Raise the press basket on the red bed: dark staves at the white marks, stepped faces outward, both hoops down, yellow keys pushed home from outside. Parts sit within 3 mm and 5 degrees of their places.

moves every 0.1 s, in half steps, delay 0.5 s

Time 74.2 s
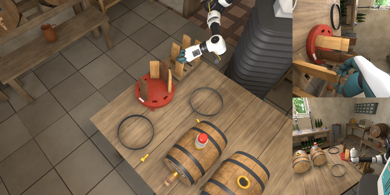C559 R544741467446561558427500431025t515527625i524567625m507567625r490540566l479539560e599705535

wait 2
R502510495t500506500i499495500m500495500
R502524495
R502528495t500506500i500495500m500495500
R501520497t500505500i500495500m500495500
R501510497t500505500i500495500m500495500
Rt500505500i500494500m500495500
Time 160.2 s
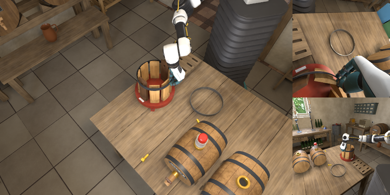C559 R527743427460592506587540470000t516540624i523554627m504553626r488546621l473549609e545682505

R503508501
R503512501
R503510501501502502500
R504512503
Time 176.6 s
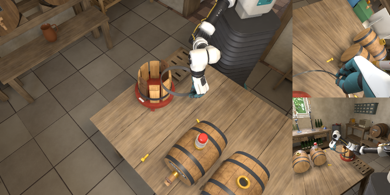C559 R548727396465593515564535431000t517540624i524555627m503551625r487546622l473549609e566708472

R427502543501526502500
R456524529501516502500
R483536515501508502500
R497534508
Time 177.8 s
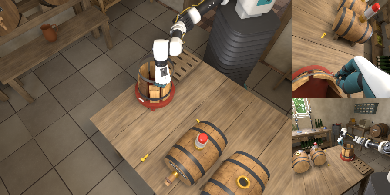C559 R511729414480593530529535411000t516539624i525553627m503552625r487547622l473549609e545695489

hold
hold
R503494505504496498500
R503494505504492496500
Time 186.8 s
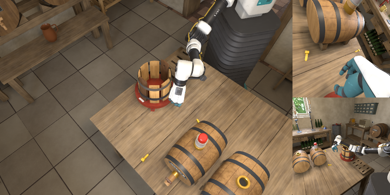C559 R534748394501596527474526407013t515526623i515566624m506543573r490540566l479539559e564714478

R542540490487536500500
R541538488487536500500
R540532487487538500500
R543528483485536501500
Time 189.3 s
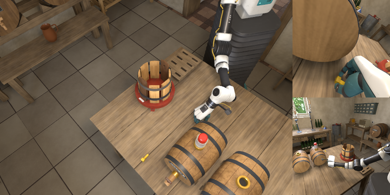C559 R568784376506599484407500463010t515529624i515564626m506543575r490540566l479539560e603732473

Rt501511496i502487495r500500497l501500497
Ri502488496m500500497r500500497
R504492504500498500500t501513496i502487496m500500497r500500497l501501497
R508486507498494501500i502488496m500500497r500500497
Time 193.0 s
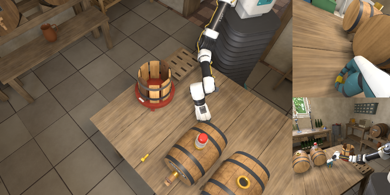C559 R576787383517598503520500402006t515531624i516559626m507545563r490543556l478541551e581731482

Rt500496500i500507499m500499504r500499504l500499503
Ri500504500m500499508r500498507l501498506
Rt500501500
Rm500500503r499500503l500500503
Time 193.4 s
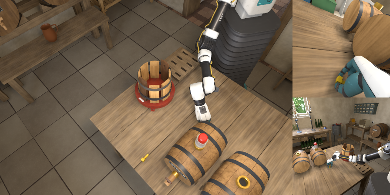C559 R576787383517598503520500402010t515529624i516562626m507545563r490543556l478541551e581731482

R501496502501500502500m500500502r500500502l500500502
R502494504499500507500m500500502r500500502l500500502
R504492503496500515500
R508490503495500525500m500500502r500499501
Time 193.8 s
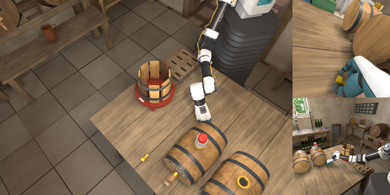C559 R576787383517598503520500402018t515524624i515570625m507543570r490541562l479540556e581731482

R510488502493500535500r500499501
R511486504493500539500
R509486504491500540500
R509488504491500540500
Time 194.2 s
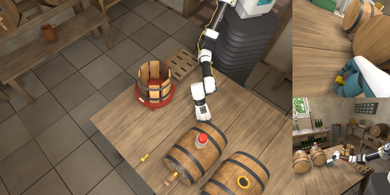C559 R576786383515599503520500402018t515524624i515570626m507543573r490541565l479539559e581731482

R509490504491500540500
R510490502491500540500
R508492503492500542500
R509494504494500541500
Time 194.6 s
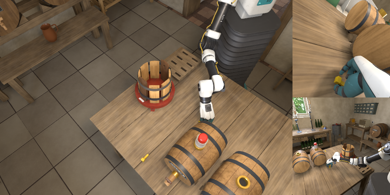C559 R576785383492600498520500402017t515524624i515570626m507543574r490540566l479539559e586736485

R509494504492500542500
R508494503491500540500
R506498504491500540500
R506498504493500539500
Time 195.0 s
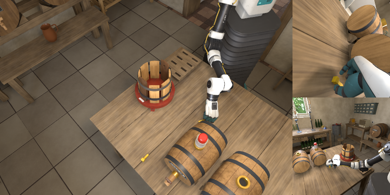C559 R577783383466594492520499402017t515524624i515570626m507543574r490540566l479539559e594740488

R506500504492500538500
R505498502493500530500
R504500503495500522500
R503496501497500513500
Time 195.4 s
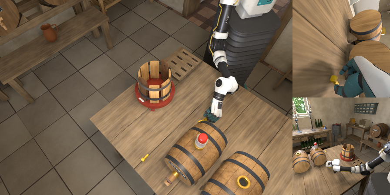C559 R577782383442580488520500402017t515524624i515570626m507543574r490540566l479539559e603744491

hold
hold
hold
hold
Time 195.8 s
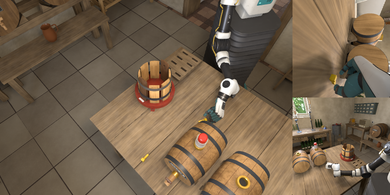C559 R577782383425564485520500402017t515524624i515570626m507543574r490540566l479539559e609745493

hold
R498496501
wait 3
R503508505500498500500t500505500i500494500
R505518506500496500500
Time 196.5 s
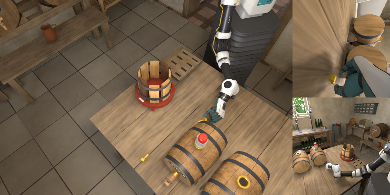C559 R577782383423562484520500402017t515524624i515570626m507543574r490540566l479539559e610745493

R505524506501496502500t500505500i500493500
R504516504t500504500i501493500
R502510504500498500500t500504500i501493500
Rt500504500i501493500
Rt501503499i501495498
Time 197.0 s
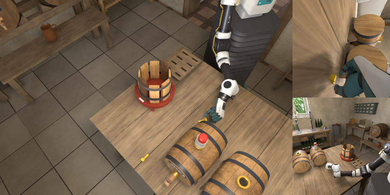C559 R577783383423562484520500402016t515525624i515569626m507543574r490540566l479539559e609745493

Rt501508498i501492497m500500498r500501498l500500498
Rt502512496i502488495m500500497r500500497l501500497
R501494502i502489496m500500497r500500497
R501480502t502513496i502488496m500500497r500500497l501501498
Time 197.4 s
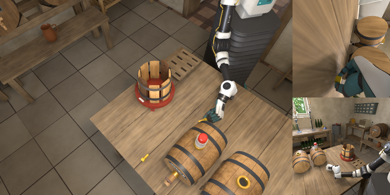C559 R578787384423561482522500403007t515530625i516561626m507543574r490540566l479539559e609745493

R503464501m500500497r500500497l500500498
R504450503t501512497m500500497r500500497l500500498
R501444506501502502500
R487440515501508506500m500500497r500500497l500501498
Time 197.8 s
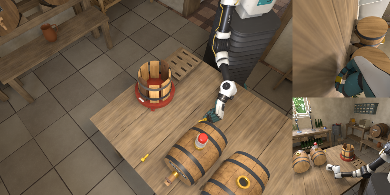C559 R578787384423562482523500403006t515531624i516559626m507543572r490540564l479539558e609745494

R477440525500514509500
R474450529500516509500m500500497r500501498l500501498
R480462523500512509500
R488476513m500501498r499501499l500501498
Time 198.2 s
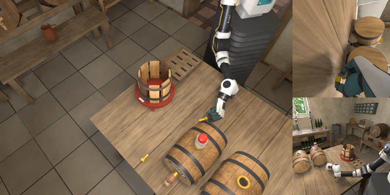C559 R578782384423562482523500403005t515531624i516559626m507543569r490540561l479540555e609746494

hold
Rm500501498r500501499
hold
hold
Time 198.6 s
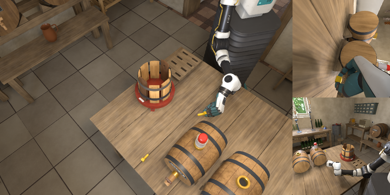C559 R574771388420558488516501401005t515531624i516559626m507544566r490540558l479541553e608746495

Rr499501499
hold
B496498503
B489495508
B481492514
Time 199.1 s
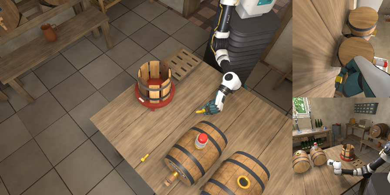C559 R572769389418556490513502401006t515531624i516559626m507545562r490542556l478542551e607746496

B474488518
B467484523
B461481528
B456479533
B452477536
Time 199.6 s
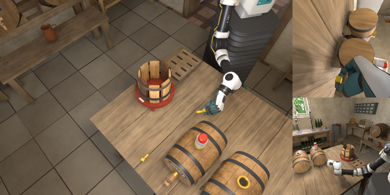C559 R573769390418556489514502401006t515531624i516559626m507545562r489543556l478542551e607746497

B449476538
Rt502512496r500501500 B447475538
B445473540
B446473539
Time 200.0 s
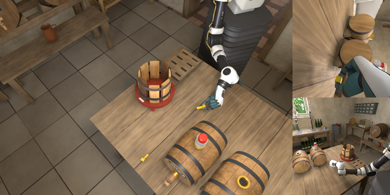C559 R574769397419556483521502402006t515531624i516559626m507545562r489543556l478542551e601746506

B447474539
B450476537
B453477535
B458480531
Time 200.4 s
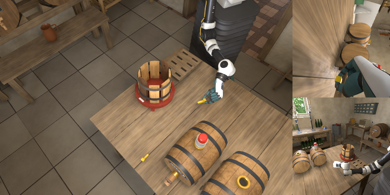C559 R576769407421556475531502405006t515531624i516559626m507545562r490543556l478542551e591746518

R503498501 B464483527
B469486522
B476489517
B483492512
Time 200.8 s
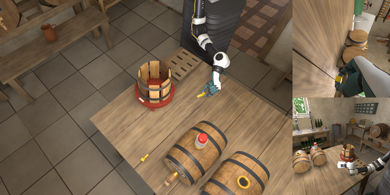C559 R577769419425556466543501410006t515531624i516559626m507545562r490543556l478542551e579746530

B492496506
B496498503
B494498505
B488495509
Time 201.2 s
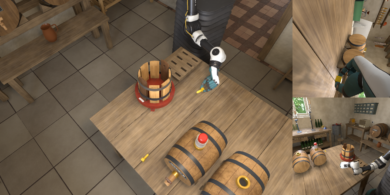C559 R576769427428556460549501413006t515531624i516559626m507545562r490543556l478542551e570746538

B480491514
B473487519
B468485523
B463482527
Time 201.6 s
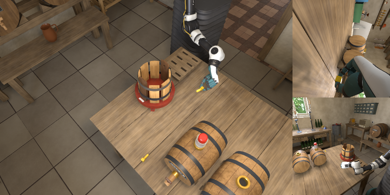C559 R576769428428556459551502414006t515531624i516559626m507545562r490543556l478542551e567746540

B458480530
B453478534
B451477536
B448474538
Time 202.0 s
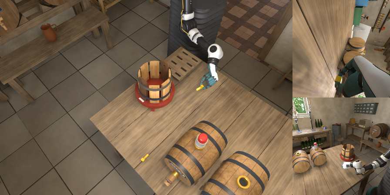C559 R576769433430556456555501416006t515531624i516559626m507545562r490543556l478542551e562746544

B446473539
B446473539
B446473540
B446473540
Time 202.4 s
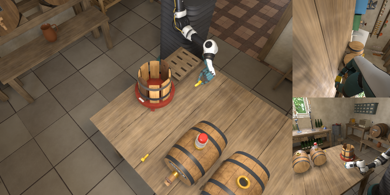C559 R574769442435556450562502421006t515531624i516559626m507545562r490543556l478542551e551746551

B447474539
B449476537
B452477535
B455479532
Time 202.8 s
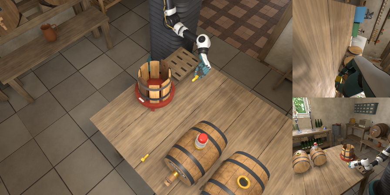C559 R570769452441556442570501429006t515531624i516559626m507545562r490543556l478542551e536746558

B460481529
B466483525
B471486521
B477489517
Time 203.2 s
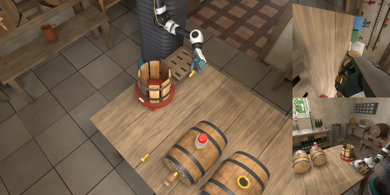C559 R566769461447556437577501436006t515531624i516559626m507545562r490543556l478542551e520746563

B483492513
B489495508
hold
hold
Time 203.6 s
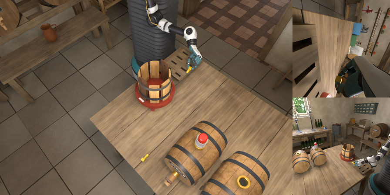C559 R561769470453556432583501444006t515531624i516559626m507545562r490543556l478542551e507746567

hold
hold
hold
hold
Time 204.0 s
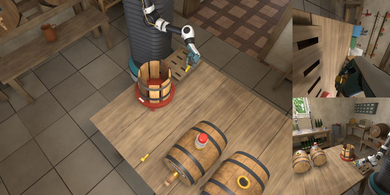C559 R560769472455556431584501447006t515531624i516559626m507545562r490543556l478542551e501746568

hold
hold
hold
R487480502500504500500
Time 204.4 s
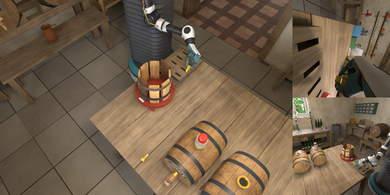C559 R561769472455556431584502446006t515531624i516559626m507545562r490543556l478542551e501746568

R473458500501510497500
R454432498503516496500
R443416497503518496500
R431404496503520496500
R429404497503522496500
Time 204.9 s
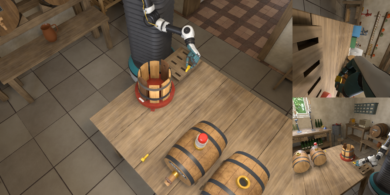C559 R560769472455556431584502446006t516531624i516559626m507545562r490543556l478542551e501746568

R431408496503522496500
R435420495503520496500
R445452483504514498500
R454484474
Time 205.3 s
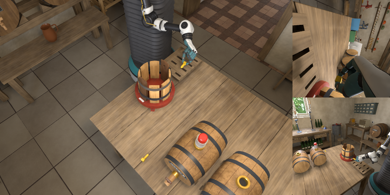C559 R551756472450559436579501438006t516531624i516559626m507545562r490543556l478542551e497746565

R463504471500502500500
R471504477
R483500488
R494496496
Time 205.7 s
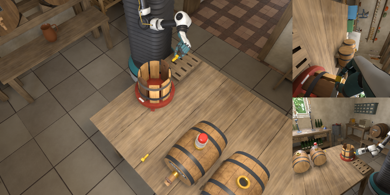C559 R537740470444561445570500428006t516531624i516559626m507545562r490543556l478542551e491743557

hold
hold
hold
R498498501498498501500
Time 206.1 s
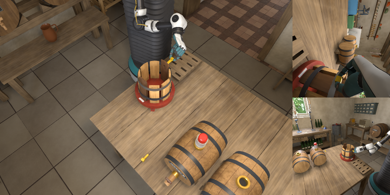C559 R531741465443562446568500427006t516531624i516559626m507545562r490543556l478542551e483740550

R495498498
R494498496498498501500
R493498495
R490498494
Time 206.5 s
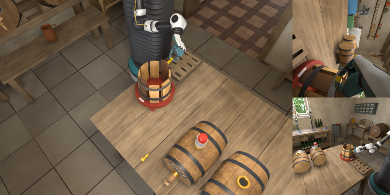C559 R530741465443562446568500427006t516531624i516559626m507545562r490543556l478542551e481740549

R487496491
R482496487t503512497
R480496483
R480496483
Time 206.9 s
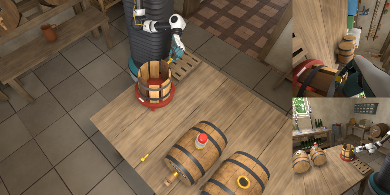C559 R529741464443561445569500428006t516531624i516559626m507545562r490543556l478542551e480739549

R482496487
R485496487
R488498490
R493496495
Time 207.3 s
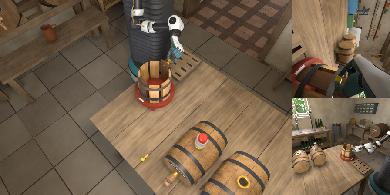C559 R526741461443561445569500428006t516531624i516559626m507545562r490543556l478542551e476738547

Rt500512497
hold
hold
hold
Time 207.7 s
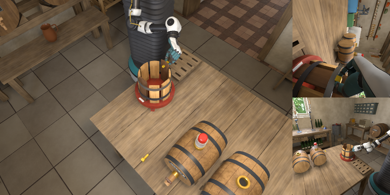C559 R523741458443561445569500428006t517531624i516559626m507545562r490543556l478542551e472735544

hold
R501498502
hold
hold
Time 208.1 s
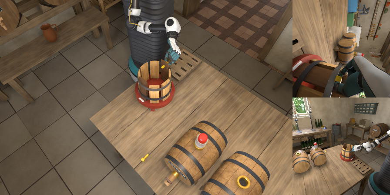C559 R522741457443561445569500428006t516531624i516559626m507545562r490543556l478542551e470734543

hold
Rt501506498i501494498
Rt501500500i500499500
R502496504t500498500i500502500
Rt500496500i500504500
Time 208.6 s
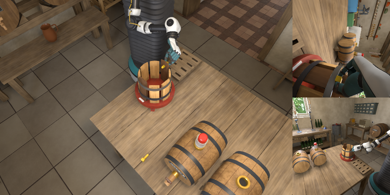C559 R522741457443561445569500428006t516531624i516559626m507545562r490543556l478542551e471734543

Rt500492500i500510500m500500502r500499502l500499501
Rt499494500i499509500m500497504r500498505l501497503
Rt499498500i499505500m499499509r500499504l501498505
Rm499499507r500497504
Rm500501506r500498504l500500502
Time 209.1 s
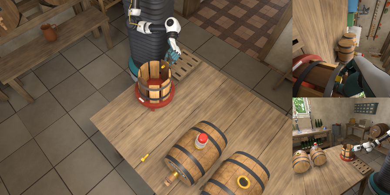C559 R522741457443561445569500428008t516530624i516561626m507545562r490543556l478542551e471734543

Rm500500502l500500503
R506496508m500500502r500500502
R515492517m500500502r500500502
R526486525l501500502
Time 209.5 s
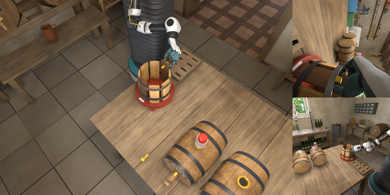C559 R523741457443561445569500428018t515523624i515570626m507543567r490542560l479539554e471734543

R530480530m500501501r500501501
R533474530r500501501
R537464529499502498500
R541452520499508494500
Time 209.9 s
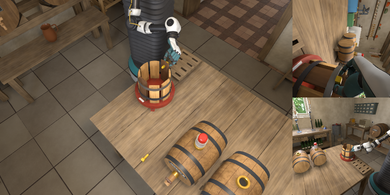C559 R523741458443561445569500428017t515524624i515570626m506543573r490539564l478539558e471735543

R543440505499516489500
R538440496498518487500
R530450494497516490500
R518466496497510495500
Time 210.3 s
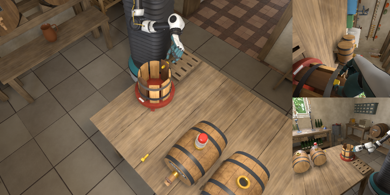C559 R527739462443561445569499428018t515524624i515570626m506543574r490540566l479539559e479738546

hold
hold
hold
hold
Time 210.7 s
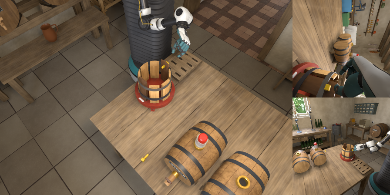C559 R535729464443564448564496423018t515524624i515570626m506544574r490540566l479539560e494737547

hold
B499499500
B498498501
R499496503 B497496502
